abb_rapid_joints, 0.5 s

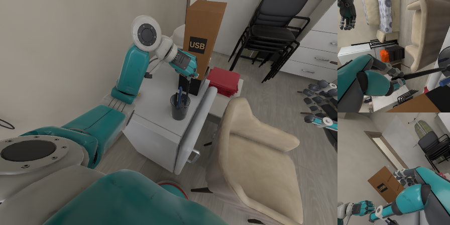R joints 9 20 18 144 -106 53 -107, 306 -101 303, 18 97 16, 98 -20 10, 63, tips 10 -8 81, 14 69 82, 3 70 83, -8 70 80, -19 69 68. L joints 49 27 -6 110 70 -99 -68, 389 122 212, 59 -6 -80, 10 100 0, 2, tips 10 -24 82, 15 -34 83, 4 -38 83, -6 -26 41, -14 -26 37. Torso joints 337. Camera 107 35 427, 51 28 -81, 48 -88 0
T_ROB_R: MoveAbsJ [9.4,19.7,17.8,144.1,-106.4,53.3,-107.3], vmax, fine, tool0;
T_ROB_R: g_MoveTo 63.4;
T_ROB_R: Set_thumb [9.8,-7.6,81.3];
T_ROB_R: Set_index [13.9,69.4,82.1];
T_ROB_R: Set_middle [2.6,69.8,82.7];
T_ROB_R: Set_ring [-8.3,70.1,80.3];
T_ROB_R: Set_little [-18.6,68.6,67.6];
T_ROB_L: MoveAbsJ [48.9,27.1,-6.5,109.7,69.9,-99.4,-68.1], vmax, fine, tool0;
T_ROB_L: g_MoveTo 1.8;
T_ROB_L: Set_thumb [10.1,-24.3,82.0];
T_ROB_L: Set_index [15.2,-34.4,83.3];
T_ROB_L: Set_middle [3.9,-37.6,82.7];
T_ROB_L: Set_ring [-6.5,-26.4,41.2];
T_ROB_L: Set_little [-13.9,-25.6,37.5];
Set_torso [336.6];

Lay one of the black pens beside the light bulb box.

T_ROB_R: MoveAbsJ [9.1,19.6,17.8,144.1,-106.2,53.2,-107.7], vmax, fine, tool0;
T_ROB_L: MoveAbsJ [38.2,37.6,4.2,105.0,75.8,-85.4,-83.4], vmax, fine, tool0;
T_ROB_L: g_MoveTo 0.0;
T_ROB_L: Set_thumb [10.0,-29.2,80.0];
T_ROB_L: Set_index [15.1,-34.7,82.4];
T_ROB_L: Set_middle [3.8,-34.3,81.1];
T_ROB_L: Set_ring [-6.5,-27.4,40.2];
T_ROB_L: Set_little [-13.9,-26.6,36.5];
Set_torso [337.7];
